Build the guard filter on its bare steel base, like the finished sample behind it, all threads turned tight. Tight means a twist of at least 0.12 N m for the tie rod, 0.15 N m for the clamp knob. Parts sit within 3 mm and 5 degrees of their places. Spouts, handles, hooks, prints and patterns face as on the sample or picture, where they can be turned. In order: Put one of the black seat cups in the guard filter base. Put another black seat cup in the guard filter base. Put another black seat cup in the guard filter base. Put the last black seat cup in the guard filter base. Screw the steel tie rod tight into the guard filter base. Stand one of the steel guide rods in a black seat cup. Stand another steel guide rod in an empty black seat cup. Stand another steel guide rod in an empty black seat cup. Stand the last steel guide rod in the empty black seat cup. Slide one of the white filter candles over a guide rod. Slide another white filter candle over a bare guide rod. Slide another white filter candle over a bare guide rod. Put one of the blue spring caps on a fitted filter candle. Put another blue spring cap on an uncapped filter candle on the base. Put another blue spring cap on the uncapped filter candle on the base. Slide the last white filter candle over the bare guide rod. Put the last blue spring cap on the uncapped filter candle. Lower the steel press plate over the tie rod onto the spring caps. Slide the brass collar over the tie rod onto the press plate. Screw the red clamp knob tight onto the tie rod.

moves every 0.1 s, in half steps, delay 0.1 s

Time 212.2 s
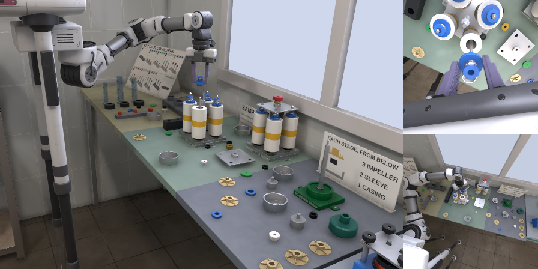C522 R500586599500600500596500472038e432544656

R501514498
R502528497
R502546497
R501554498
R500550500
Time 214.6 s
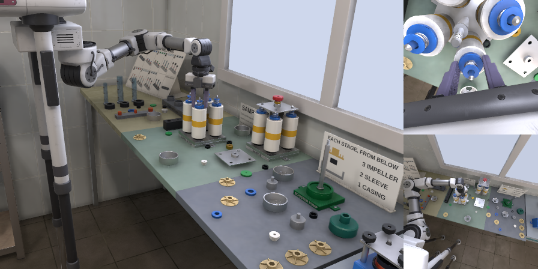C522 R500610598500600500596500472050e433555659

hold
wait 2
R500482500
R500464500
R500442500
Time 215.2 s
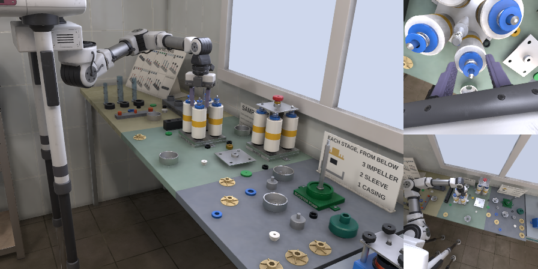C522 R500607598500600500596500472050e433554659

R501434498500500500494
R515438486500492500500
R528456470500484500500
R546486450500474500500
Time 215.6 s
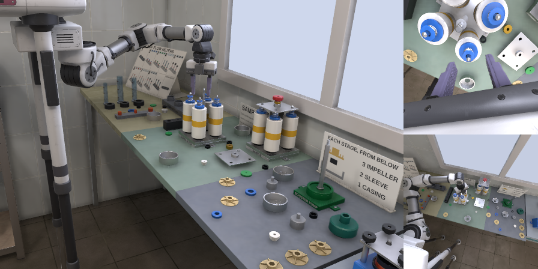C522 R503595595500600500597500477044e436548655

R558514438500468500500
R563538432500464500500
R564550431500464500500
R561560433500464500500
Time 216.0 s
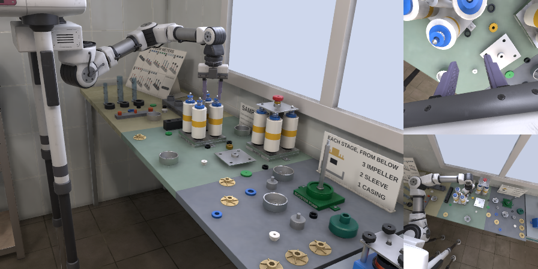C522 R515601583500600500600500501044e449548644

R560564435500466500500
R558570438498466499500
R554576441498468499500
R551582446499470497500
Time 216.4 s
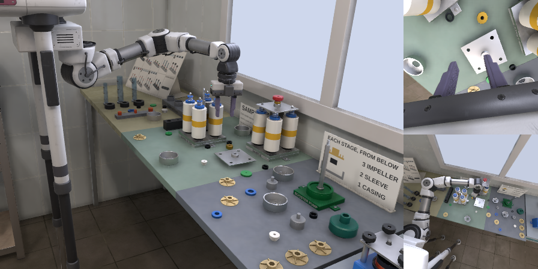C522 R526614570500600500597501524044e461554633

R545584452501474498500
R536578461500480500500
R527568472500486500500
R516552484499492497500
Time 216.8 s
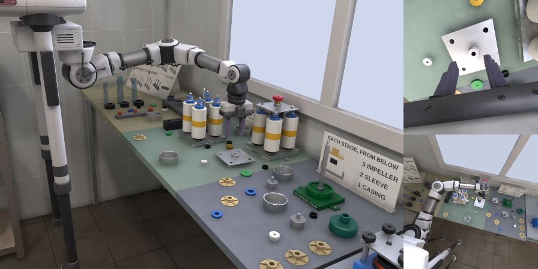C522 R534630562499600500592501538044e469562623

R508536493499496497500
R502518497
hold
R500502500500500500500
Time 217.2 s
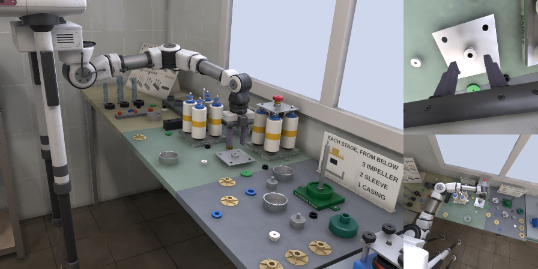C522 R535635561500600500592500540044e470565622

hold
hold
hold
R498508499
R498520499
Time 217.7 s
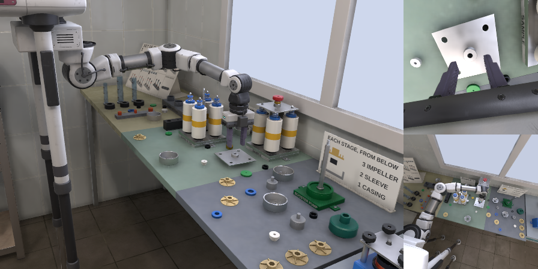C522 R535635561500600500592500540044e470565622

R498534499
R500542500
R500542500
R500534500
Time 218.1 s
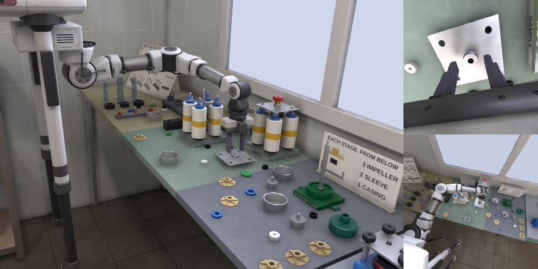C522 R535643561500600500592500540044e470569622

R500520500
hold
hold
R500500500500500500476
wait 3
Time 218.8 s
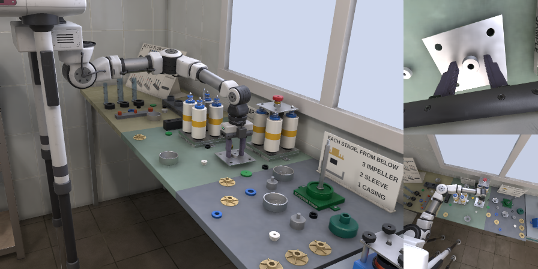C522 R535645561500600500592500540044e470570622

hold
hold
hold
hold
R500480500500500500492
